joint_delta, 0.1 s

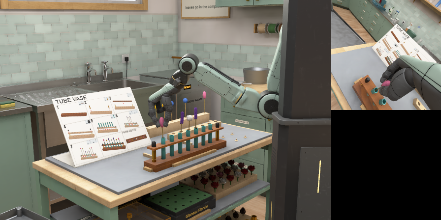R joints -80 8 115 -9 -89 13, 176 503 193, -2 -5 -100, 43 90 -5, 10, tips 20 38 149, 31 65 150, 8 69 150, -13 51 70. Torso joints 812. Base. Camera -1382 484 592, 98 0 -22, 0 -100 -1

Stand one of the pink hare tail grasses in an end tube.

R500500500500500500490t500504499i500498500m500497499r499499501 B500500500
